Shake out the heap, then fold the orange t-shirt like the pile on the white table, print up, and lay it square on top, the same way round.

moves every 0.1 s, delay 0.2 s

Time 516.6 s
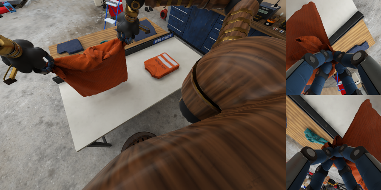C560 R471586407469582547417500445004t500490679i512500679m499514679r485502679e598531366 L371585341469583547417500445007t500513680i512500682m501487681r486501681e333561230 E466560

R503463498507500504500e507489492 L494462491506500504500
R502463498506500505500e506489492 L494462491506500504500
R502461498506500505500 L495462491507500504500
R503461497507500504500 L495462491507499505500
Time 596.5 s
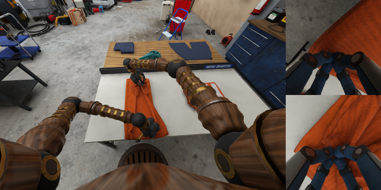C555 R497687414541591503409541493006t500489679i513501678m500515679r488502680e546588352 L522690295541591503409541493004t500511680i511499680m500487681r489499680e392626313 E495555

R501499498 Lr506500496
hold
hold
hold
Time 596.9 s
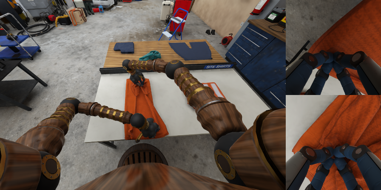C555 R497688414542591503409542493006t500489679i513501678m500515679r488502680e546589352 L522690294542591503409542493004t500511679i511499680m500487680r489499680e391626313 E495555

hold
L501500499r506501497
Lm499507496
hold
Li495500497
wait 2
Lt500496497
hold
Lr505501497
Lt500496498
Li495500497
hold
L501498499t500497498i496500497m499506496
L503493499500500502500t500503499i503500499m499499498r498501498
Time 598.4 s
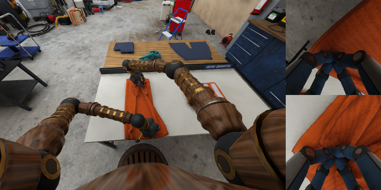C555 R497688414542591503409542493006t500489679i513501678m500515679r488502680e546589352 L522690294542591503409542493004t500511679i511499679m500487680r489499679e391626313 E495555

L506487499500500504500t500515500i515500500m499486500r485501500
L508485500500500505500t500522501i523500501m499478500r477500500
L509486500500500506500t500518501i520500501
L510489500500500506500t500509500i511500500m500489500
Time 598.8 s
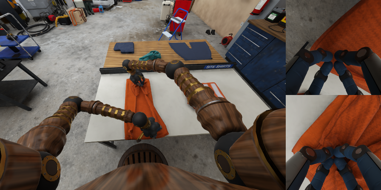C555 R497688414542591503409542493006t500489679i513501678m500515679r488502680e546589352 L523686295537593503408537492029t500525679i523499679m499477679r478500678e397625317 E495555

L511492500500500506500t500502499m501497500r496500500
L512494500499500506500t500499500i500501500r500501500
L513495500499500507500i499500500m500501500r501500500
L514496501500500508500i499500500m500502500
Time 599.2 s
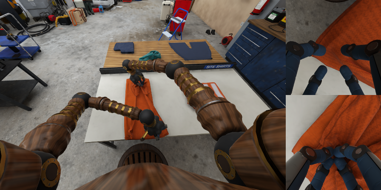C555 R497688414542591503409542493006t500489679i513501678m500515679r488502680e546589352 L528682295529596502405529492048t500534679i533500679m500466679r467500679e409623323 E495555

L516496501500500508500t500499500i499500500r501500500
L517497501500500508500t500499500r501500500
R500499499 L518497501500500508500t500499500i499500500r501500500e537491511
L520497502499500508500t500499500r501500500e538490510
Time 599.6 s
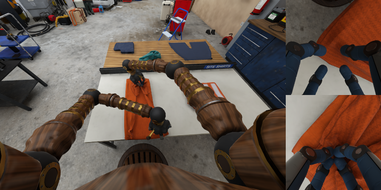C555 R497688414542591503409542493006t500489679i513501678m500515679r488502680e546589352 L534681296516599501402517492045t500532679i532500679m500468679r468500679e425621328 E495555

L521498502499500508500t500499500i499500500m500501500r501500500e538491507
L521499502500500508500
L520499501500500507500
L513499500500500504500
